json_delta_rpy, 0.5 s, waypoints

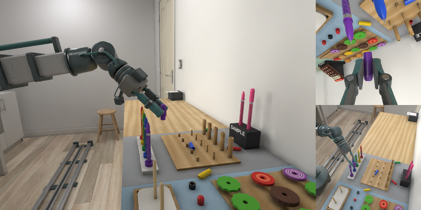R 781 -107 1014, 66 -33 -68, 57 80 17, 15. Base. Camera 701 -599 1141, 14 96 -22, 99 -15 -2

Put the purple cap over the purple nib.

{"arm": {"position": {"x": -45.2, "y": 11.8, "z": 3.3}, "rotation": {"roll": -12.3, "pitch": -1.0, "yaw": 6.1}, "grip": 0.00}}
